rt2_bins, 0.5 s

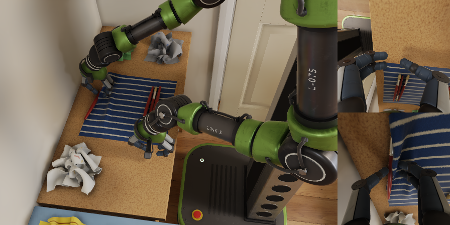R 543 -99 785, 0 0 -100, -100 0 0, 21, tips 0 -20 146, 12 19 146, -12 19 147. L 310 132 816, -1 0 -100, 100 0 -1, 24, tips 0 21 129, 12 -20 131, -12 -20 131. Base. Camera 173 586 1697, 10 -56 -82, -99 -14 -3

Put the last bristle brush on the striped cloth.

0 131 155 139 128 128 107 212 128 128 128 128 128 128 128 128 128 128 128 128 128 128 128 207 128 128 128 128 128 128 128 128 128 128 128 128
